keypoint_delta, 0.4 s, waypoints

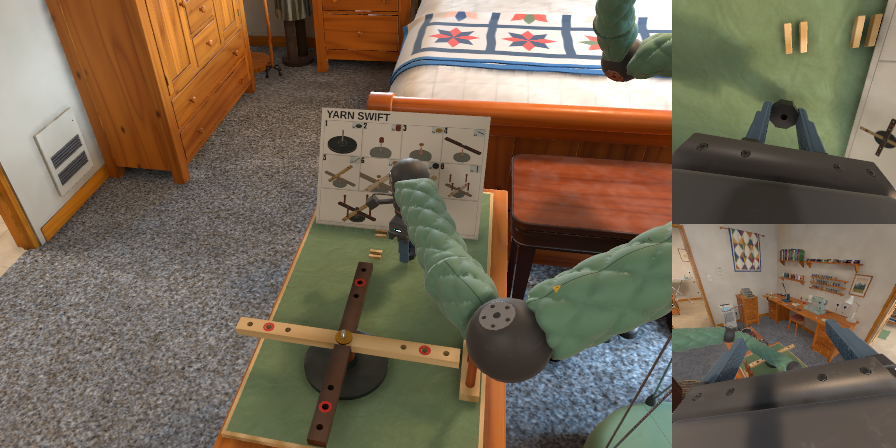R 394 297 1144, -78 7 -62, -61 -28 74, 110. L 116 910 1020, 1 100 0, 52 0 86, 34. Camera 964, -4 62 78, 100 6 0

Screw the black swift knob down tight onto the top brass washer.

R500500498499500500499499500 L434446359487499492514499509
